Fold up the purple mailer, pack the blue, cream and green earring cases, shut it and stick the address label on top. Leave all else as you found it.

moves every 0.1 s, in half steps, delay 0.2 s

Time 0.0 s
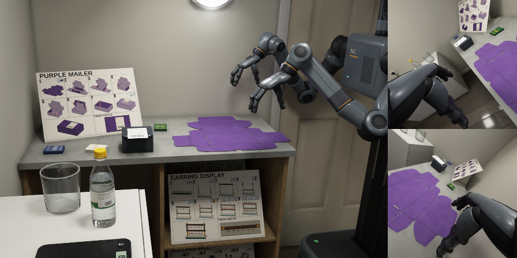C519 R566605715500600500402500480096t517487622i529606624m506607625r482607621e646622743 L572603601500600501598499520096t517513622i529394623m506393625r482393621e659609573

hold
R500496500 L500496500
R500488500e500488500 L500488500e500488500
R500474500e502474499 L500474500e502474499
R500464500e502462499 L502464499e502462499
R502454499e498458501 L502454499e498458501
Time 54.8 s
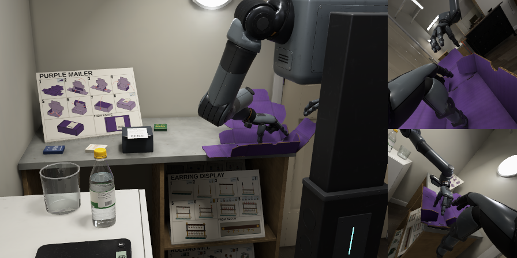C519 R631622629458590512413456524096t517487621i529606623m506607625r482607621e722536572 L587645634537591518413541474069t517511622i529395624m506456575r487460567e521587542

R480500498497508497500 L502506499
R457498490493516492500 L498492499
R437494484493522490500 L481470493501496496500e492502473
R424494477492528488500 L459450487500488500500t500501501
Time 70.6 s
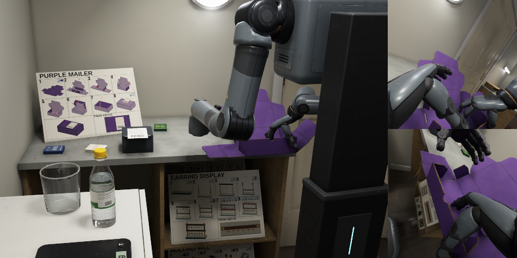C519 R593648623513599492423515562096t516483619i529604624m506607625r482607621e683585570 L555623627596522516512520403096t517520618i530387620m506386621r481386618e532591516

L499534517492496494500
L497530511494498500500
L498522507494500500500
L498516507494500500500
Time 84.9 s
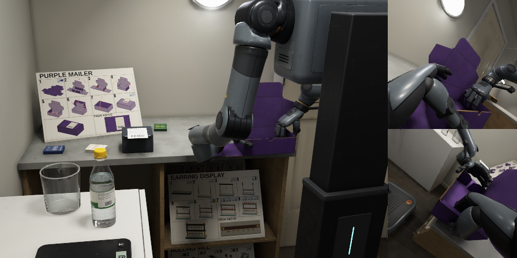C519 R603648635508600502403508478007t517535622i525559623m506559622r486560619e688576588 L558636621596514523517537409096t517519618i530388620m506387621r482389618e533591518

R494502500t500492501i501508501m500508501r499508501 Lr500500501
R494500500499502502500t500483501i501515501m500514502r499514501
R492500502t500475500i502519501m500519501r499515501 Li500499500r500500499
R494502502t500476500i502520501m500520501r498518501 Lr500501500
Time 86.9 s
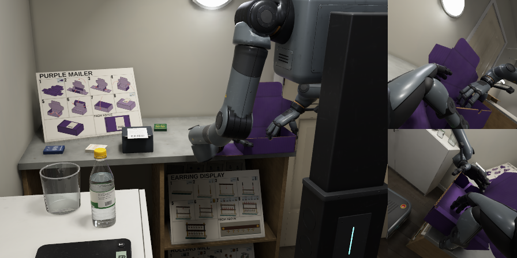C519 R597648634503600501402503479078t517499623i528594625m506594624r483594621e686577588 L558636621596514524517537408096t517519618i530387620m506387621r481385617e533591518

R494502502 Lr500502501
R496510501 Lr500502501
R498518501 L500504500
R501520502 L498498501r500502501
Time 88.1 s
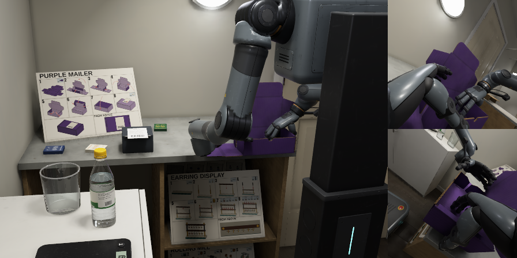C519 R596651634499600500402499479080t516497624i528594625m506593624r483594621e684578588 L557630620597514522516535408096t517519618i530387620m506387621r481387617e531590515

Rm500503502
hold
hold
Rt500501501m500504502 L497502505
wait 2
Rm500504502
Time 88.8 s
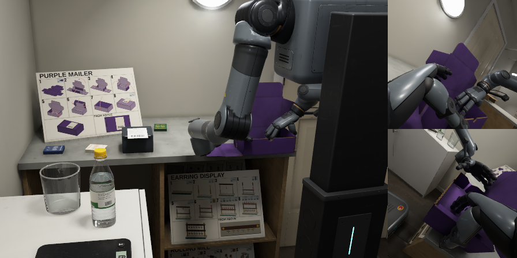C519 R596651634499600501402499479078t517499624i528594625m506593624r483594621e685578588 L557630621597514522516535408096t517519618i530387620m506387621r481387617e531590515

Rm500504502
Rt500502500m500505502
L495502506
L497502509
L495502512
L496502514
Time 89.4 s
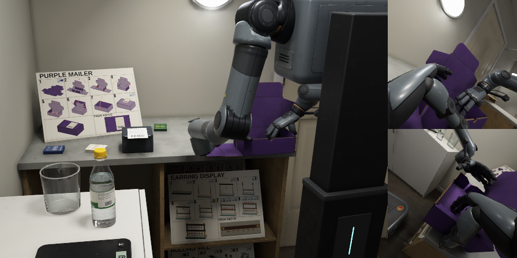C519 R596650634499600501402499479077t517500624i528594625m506593625r483594621e685578588 L557630621597514522516535408096t517519618i530387620m506387621r481387617e531590516

Rm500506502 L496502516
L496502516
L496502514
L495502510r500499500
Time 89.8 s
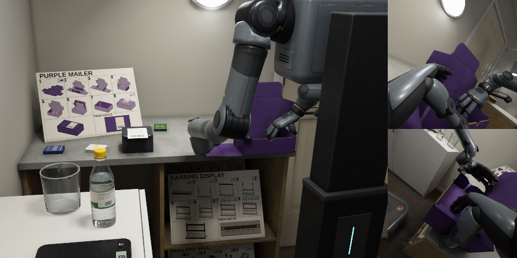C519 R596650634498600501402499479077t517500624i528594625m506593625r483594621e685578587 L556630623597514522516535408096t517519618i530387620m506387621r481387618e531590518

Rm500507501 L497500505
L499500498r500498499
Rt500500499 L500500492r500497499
L500500487r500499500
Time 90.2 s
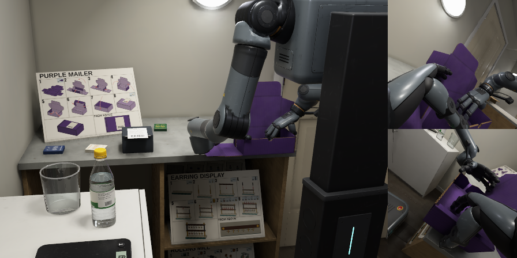C519 R596650634498600501402499479077t517500624i528594625m506593625r483594621e685578587 L556629624597514522516535408096t517519618i530387620m506387621r481387618e531590518

L500502487
Rt500499500m500507501 L501500489r500501500
L495492491500498500500
Rm500508501 L486482489i499505502m500502501r500503501
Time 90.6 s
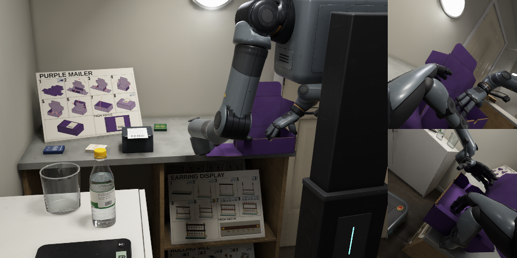C519 R596650634499600501402499479077t517500623i528594625m506593625r483594621e685578587 L557629621597514522516535408096t517519618i530387620m506387621r481386618e531590515

Rt500500501 L466472477t500496502m500504502r500505503
L444468458i499506503m500505503
L435480444501498504500r500504503e478480446
L437498437501494510500t500497502m500503501r500503501
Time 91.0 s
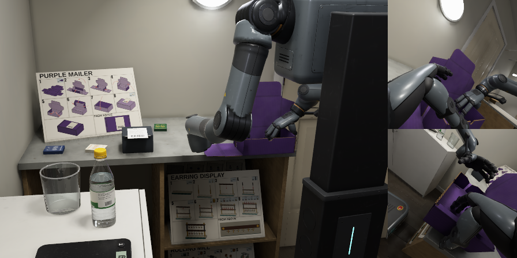C519 R596651634499600501402499479079t517498624i528594625m506594624r483594621e685578587 L550623615596514523517535408096t517517619i529392622m506390623r482390620e529588508

Rt500501500 L452514445503490518500
Rm500508502 L469526459504486526500i500501500r500501500
Rt500502500 L481532470505484532500t500496501i500504501m500502501
L486532475505484532500t500499501i500499500m500500501
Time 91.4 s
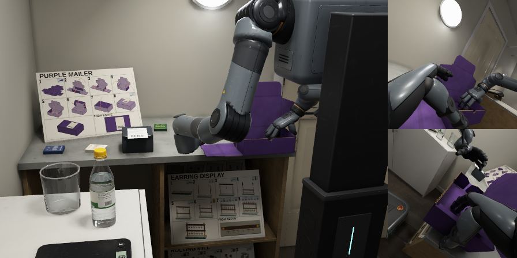C519 R596651634499600501402499479079t517499624i528594625m506594624r483594621e685578587 L539626603591527530518539410096t517514621i529394624m506393624r482393621e529584496

L487532479505484532500
L488532483506484534500m500499500
Rm500509501 L488532487506484534500
L484530490505484532500
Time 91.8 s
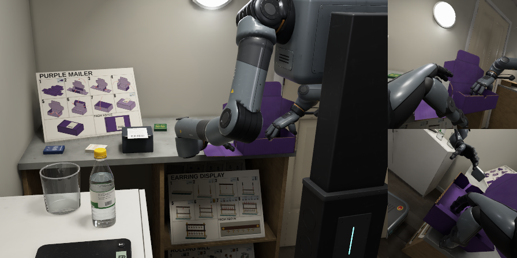C519 R596650634498600501402499479077t517500624i528594625m506594625r483594621e685578587 L536633597577547543518548414096t517513622i529393623m506393625r482393621e535581489

L483530486503484532500
L484532480502484533500
Rt500499500 L484532475502486533500e529486479
L483534472503486532500e515482475
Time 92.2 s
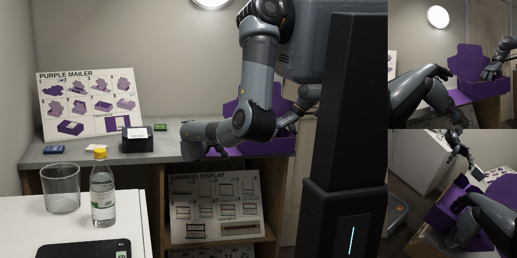C519 R596650634498600501402499479077t517500624i528594625m506594625r483594621e685578587 L533640594558562553515555418096t517513622i529393623m506393625r482393621e543580485

Rm500509501 L483538470503486532500e516484478
L481542466502486533500e518486482
L479548467505484532500e518492490
L478556469511482528500e519504507
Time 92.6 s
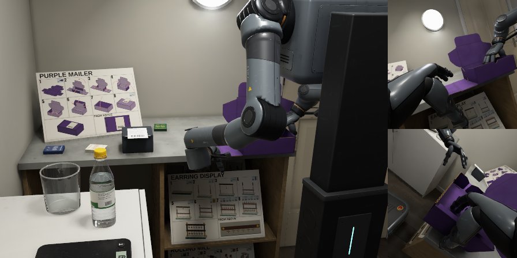C519 R596650634499600501402499479078t517499624i528594625m506594625r483594621e685578587 L528648587534573559509560421096t517513622i529393623m506393625r482393621e547576480

L481564487515480516500e520524532
L490566507519480501500e521540563
Rt500501500 L496560522522480489500e517546578
L502552527521480485500
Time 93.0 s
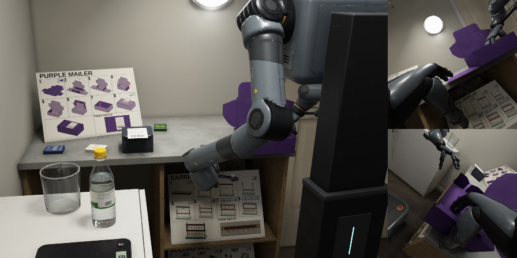C519 R596650634499600501402499479079t517499624i528594625m506594625r483594621e685578587 L524661583516569571513570430096t517513622i529393623m506393625r482393621e551581487

L503540524517484487500
L503528518511490488500
L501518510506494492500
hold
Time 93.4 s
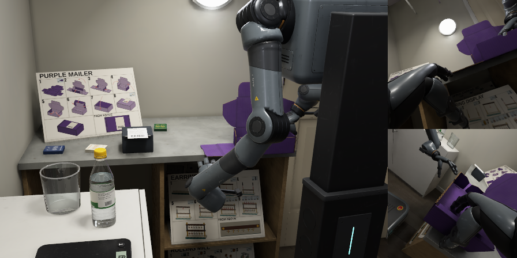C519 R596650634498600501402499479078t517500624i528594625m506594625r483594621e685578587 L525669588513557581528577442096t517513622i529393623m506393625r482393621e552588502

hold
R498520501 L494502514
L491504526501502498500
L489508541503500495500
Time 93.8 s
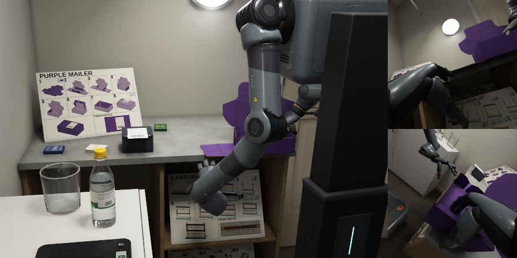C519 R596650634498600501402499479078t517500624i528594625m506594625r483594621e685578587 L525670589513556582529577443096t517513622i529393623m506393625r482393621e552588503

Rt501500500 L489508547503498495500
L493492538503500497500
L494476523501504498500
R500520500 L493462512498512501500t500496501i500502501m500501500e493490464
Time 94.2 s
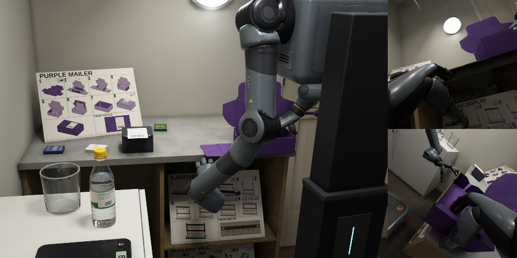C519 R596651634498600501402499479078t517499624i528594625m506594624r483594621e685578587 L523670598514553584531578445096t517513622i529393623m506393625r482393621e549590509

L490454509495520504500t500492502i500504501m500503500r500502500
Rm500509501 L488456510493528506500t500486503i500507502m500504500
Rt499500500 L488462516492534509500t500501500i500501500m500502499r500500499
L487466519491536511500t500504499m500501500
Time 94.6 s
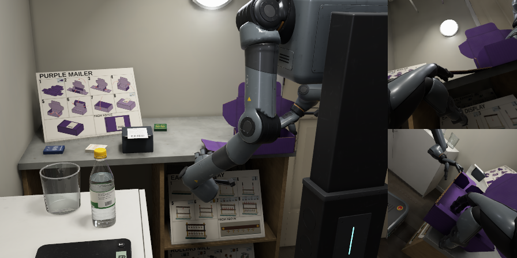C519 R596651634498600501402499479078t517499624i528594625m506594624r483594621e685578588 L522661599524556579522577440091t517506624i528400626m506396625r482398622e546588501

L486468515489536514500t500506499m500501500r500502500
Rm500509501 L488468516491534513500i501493498r500501500
L489468518493534512500t500499500i500496498m500502500r500502500
L491470519493536512500i500496498
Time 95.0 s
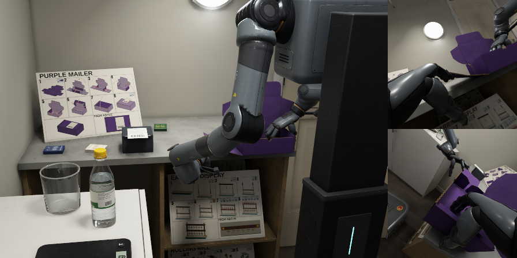C519 R596651634498600501402499479079t517499624i528594625m506595624r483594621e685578587 L521653601538564567497573432094t517509623i528401626m506397625r482397621e533585497

L492472521494536514500t500497501i500499499m500502500r500503500e431484513
L494472523494536514500t500495501m500501500e432484518
L497472524494534514500t500490502i500499500m500502500r500503500e440484524
L499472525496534514500t500483502i500503500m500504500e445484527
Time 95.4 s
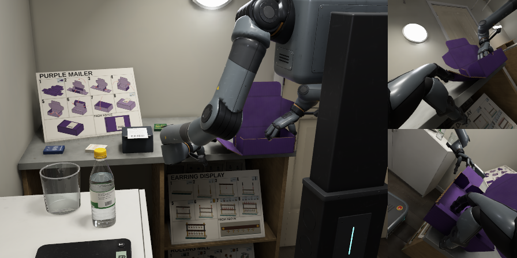C519 R596651634498600501402499479079t517499624i528594625m506595624r483594621e685578587 L520647605548571552471568433089t517507624i528404626m506399625r483400621e518582500

L503470524496534516500t500481502i500506501m500506501r500503500
L506468525497532518500t501474500i499511501m500508501r500503500
L508468527498532520500t501478498i499511500m500507500r500504500
L513468529499532519500t501483497i500510499m500505499r500503500
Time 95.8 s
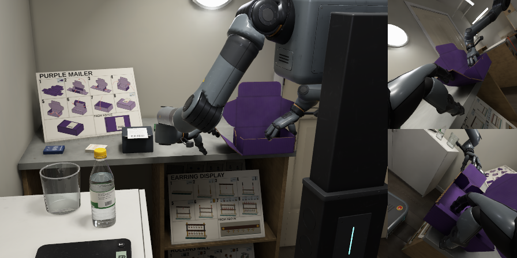C519 R596651634498600501402499479079t517499624i528594625m506595624r483594621e685578587 L521640609550578538447562442061t517486626i527410627m506406625r483403621e507578506

Rt500501500 L517472530499534519500t499513498i500502497m500509499r501512500
L522476533500534515500t499523499i501493497m500502499r501506500
Rm500508502 L527482534501536510500t499517500i500498499m500507500r501509500
L531486534499538504500t499512499i501494499m500498500r500499500
